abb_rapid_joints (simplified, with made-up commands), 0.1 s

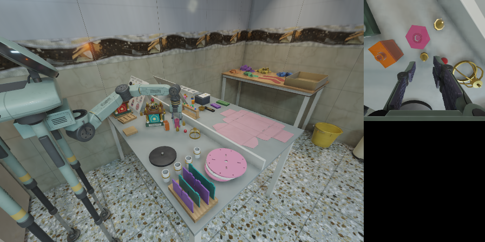R joints -26 109 94 76 70 91 -93, 808 -133 83, 0 0 -100, 70 -72 0, 39. Torso joints 574. Base. Camera 265 -942 663, 51 70 -51, 79 -61 -4
MoveAbsJ [-26.0,109.3,93.9,75.5,70.1,91.1,-93.2], v10, fine, tool0;
g_MoveTo 38.6;
Set_torso [574.3];
Set_base [0.0,0.0,0.0];

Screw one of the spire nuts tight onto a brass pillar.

MoveAbsJ [-26.2,108.2,94.7,76.2,70.9,89.9,-93.9], v50, fine, tool0;
Set_base [0.0,-0.1,0.0];
